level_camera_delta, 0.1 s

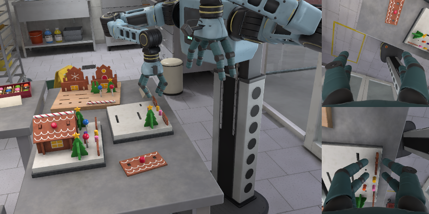R -52 479 1208, -1 100 0, 95 1 32, 29, tips 18 -23 131, 19 23 131, -19 23 131, -19 -23 131. L 120 263 823, 0 100 0, -56 0 83, 112, tips 19 66 131, 19 -66 131, -19 -66 131, -19 66 131. Base. Camera 563, -2 41 91, 100 4 0

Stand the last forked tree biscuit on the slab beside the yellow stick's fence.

R469474522500478500501t500500500i500500500m500501500r500499500 L500500500500500500500 B500500500
